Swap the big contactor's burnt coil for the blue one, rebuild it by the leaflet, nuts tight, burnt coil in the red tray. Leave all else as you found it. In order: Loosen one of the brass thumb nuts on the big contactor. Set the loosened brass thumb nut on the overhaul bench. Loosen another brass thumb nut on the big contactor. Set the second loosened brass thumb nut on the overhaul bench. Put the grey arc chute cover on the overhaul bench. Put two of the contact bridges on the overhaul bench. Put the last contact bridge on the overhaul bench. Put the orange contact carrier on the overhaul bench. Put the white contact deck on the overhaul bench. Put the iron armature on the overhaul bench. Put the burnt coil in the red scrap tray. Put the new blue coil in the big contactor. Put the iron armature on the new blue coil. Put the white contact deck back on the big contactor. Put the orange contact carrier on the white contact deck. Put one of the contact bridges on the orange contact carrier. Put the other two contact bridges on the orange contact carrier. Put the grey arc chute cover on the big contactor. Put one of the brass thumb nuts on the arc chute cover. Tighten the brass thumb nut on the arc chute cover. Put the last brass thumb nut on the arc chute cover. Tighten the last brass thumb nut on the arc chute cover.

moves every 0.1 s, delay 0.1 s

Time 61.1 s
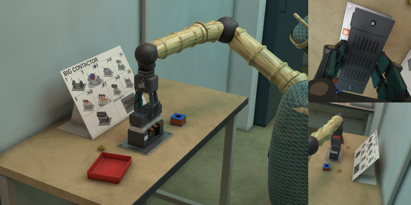C523 R497695689501600501413500550058e582636774

R502467503e506488498
R507471509e511489504
R515477520e519492514
R522485531e527498524
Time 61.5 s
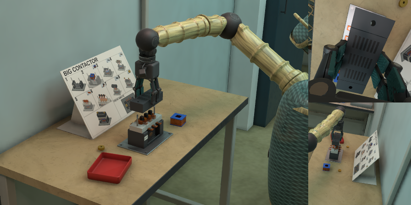C523 R500680692500600501413500550058e588630776

R527494539e532502531
R529501542e535506534
R530506542e536509534
R530510542e536512533
